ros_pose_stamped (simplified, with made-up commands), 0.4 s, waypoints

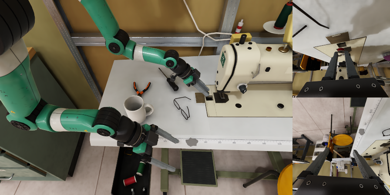R 274 -238 136, 70 -10 -71, 20 98 6, 80. L 456 98 48, 67 -17 -72, 24 97 -1, 21. Base. Camera 260 -447 675, -11 64 -76, 99 3 -12
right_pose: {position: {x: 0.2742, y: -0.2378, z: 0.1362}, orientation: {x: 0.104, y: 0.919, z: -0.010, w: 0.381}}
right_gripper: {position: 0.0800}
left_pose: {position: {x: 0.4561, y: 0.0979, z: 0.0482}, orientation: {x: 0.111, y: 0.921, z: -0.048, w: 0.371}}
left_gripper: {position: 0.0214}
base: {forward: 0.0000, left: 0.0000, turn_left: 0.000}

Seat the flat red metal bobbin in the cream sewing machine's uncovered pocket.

right_pose: {position: {x: 0.2743, y: -0.2378, z: 0.1362}, orientation: {x: 0.104, y: 0.919, z: -0.010, w: 0.381}}
left_pose: {position: {x: 0.4735, y: 0.0983, z: 0.0311}, orientation: {x: 0.106, y: 0.922, z: -0.043, w: 0.369}}
left_gripper: {position: 0.0000}
base: {forward: -0.0002, left: 0.0000, turn_left: 0.000}
